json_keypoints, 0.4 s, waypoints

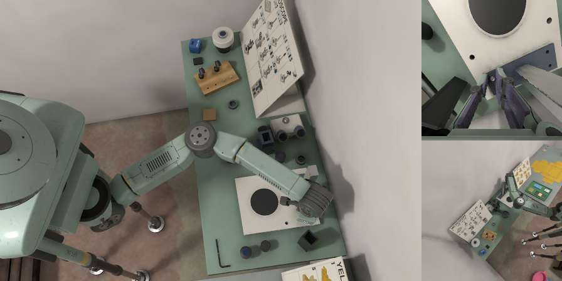R 821 142 51, -3 9 -100, 9 99 9, 16. Base. Camera 708 -187 1295, -18 39 -90, 97 21 -10
{"arm": {"points": [824.1, 131.1, 170.9, 819.1, 124.0, 49.8, 822.2, 159.6, 52.9]}, "base": [0.0, 0.0, 0.000]}

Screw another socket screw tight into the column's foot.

{"arm": {"points": [825.5, 131.7, 171.0, 834.4, 129.7, 50.0, 809.6, 155.6, 53.1]}, "base": [0.0, -0.1, 0.000]}
